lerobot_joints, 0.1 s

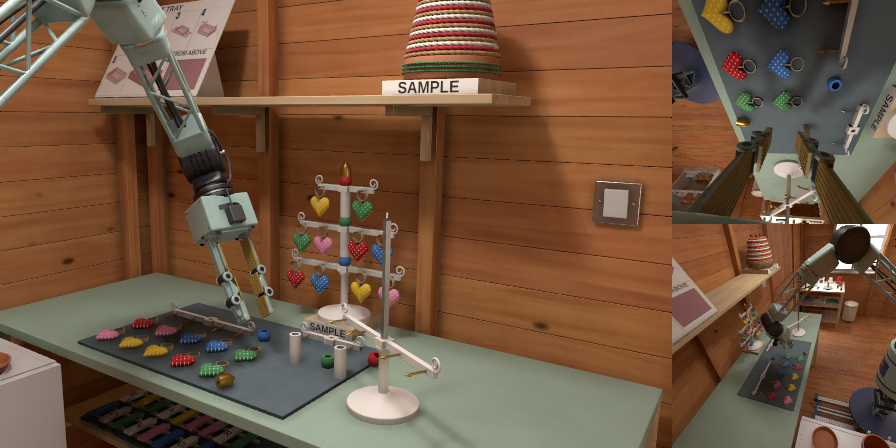R joints -19 48 92 -31 60 139, 805 100 123, -8 -50 -86, 99 -17 0, 47. Torso joints 157. Base. Camera -80 -737 510, 80 57 -17, 58 -81 1
{"j1.pos": -18.6, "j2.pos": 47.5, "j3.pos": 92.1, "j4.pos": -31.4, "j5.pos": 60.1, "j6.pos": 139.1, "grip.pos": 27, "t1.pos": 157.5, "forward.pos": 0.0, "left.pos": 0.0, "turn_left.pos": 0.0}

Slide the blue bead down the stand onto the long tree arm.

{"j1.pos": -20.4, "j2.pos": 50.0, "j3.pos": 87.6, "j4.pos": -30.8, "j5.pos": 60.3, "j6.pos": 136.0, "grip.pos": 27, "t1.pos": 157.5, "forward.pos": 0.0, "left.pos": 0.0, "turn_left.pos": 0.0}
